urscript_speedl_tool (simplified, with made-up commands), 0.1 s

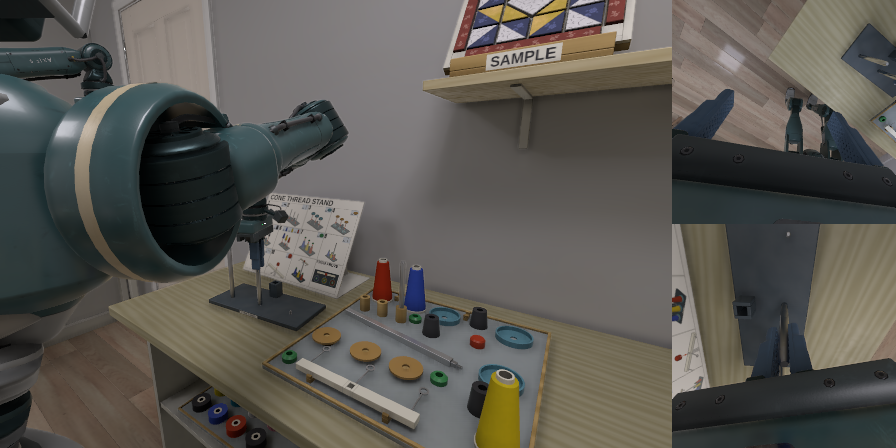R -207 284 807, 0 100 0, -24 0 -97, 12. L -581 -14 850, 0 100 0, 98 0 -20, 110. Base. Camera 1217, 0 22 98, 100 1 0

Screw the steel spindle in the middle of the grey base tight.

right: speedl(in_tool([0.001, 0.003, 0.000, -0.01, 0.00, 1.03]), a=5)
right: rq_move(193)
left: speedl(in_tool([0.000, 0.000, 0.000, 0.00, 0.00, 0.00]), a=5)
left: rq_move(0)
set_base([0.000, 0.000, 0.00])
